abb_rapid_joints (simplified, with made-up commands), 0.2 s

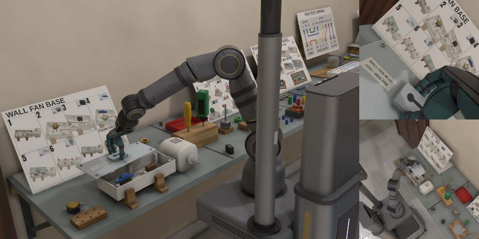R joints -29 16 14 105 -46 40 73, 455 272 125, -1 0 -100, 100 0 -1, 35, tips 13 14 104, 18 61 105, 3 62 105. Torso joints 458. Base. Camera -585 907 703, 70 -62 -36, -68 -73 -5
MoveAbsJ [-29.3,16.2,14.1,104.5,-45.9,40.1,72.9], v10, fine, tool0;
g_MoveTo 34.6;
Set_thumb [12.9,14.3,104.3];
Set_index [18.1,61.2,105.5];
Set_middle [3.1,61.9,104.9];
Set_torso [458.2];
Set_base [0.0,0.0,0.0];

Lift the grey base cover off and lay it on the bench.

MoveAbsJ [-30.8,30.7,14.3,84.7,-46.0,44.6,69.1], v400, fine, tool0;
g_MoveTo 19.7;
Set_thumb [14.1,35.8,99.4];
Set_index [17.5,46.7,102.1];
Set_middle [3.3,55.2,103.2];
Set_base [0.1,-0.2,0.0];
